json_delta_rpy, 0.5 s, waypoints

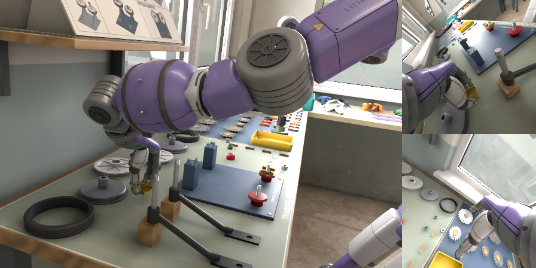R 439 -410 234, 0 0 -100, 100 0 0, 96, tips 15 -12 123, 21 106 124, 4 106 125, -13 107 122. L 534 176 40, 0 0 -100, 7 100 0, 29, tips 15 -23 124, 24 -67 125, 6 -67 125, -10 -42 57. Base. Camera 231 756 349, 29 -92 -27, -94 -33 10

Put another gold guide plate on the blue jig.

{"right": {"position": {"x": -0.2, "y": 0.1, "z": 0.1}}, "left": {"position": {"x": -75.4, "y": -30.4, "z": 52.9}, "rotation": {"roll": -0.3, "pitch": 0.4, "yaw": 0.7}, "grip": 0.15, "thumb": {"thumb_x": 1.5, "thumb_y": -16.9, "thumb_z": -4.0}, "index": {"index_x": -1.0, "index_y": 8.7, "index_z": -2.1}, "middle": {"middle_x": -0.3, "middle_y": 8.4, "middle_z": -2.9}, "ring": {"ring_x": 0.0, "ring_y": 0.0, "ring_z": -0.1}}, "base": {"forward": -0.3, "left": -0.2, "turn_left": 0.0}}
